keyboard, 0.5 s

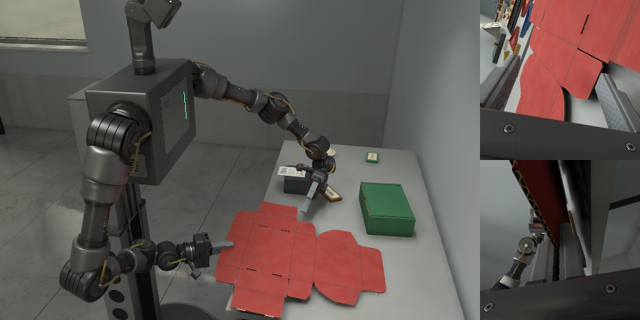R -49 891 1100, 95 8 31, -9 100 2, 3. L 233 847 1289, -43 29 -86, -12 92 37, 80. Base. Camera 935, -1 46 89, 100 2 0

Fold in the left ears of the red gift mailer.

R> a22 r53 w5 i1 j6 x3 L> a5 f3 s11
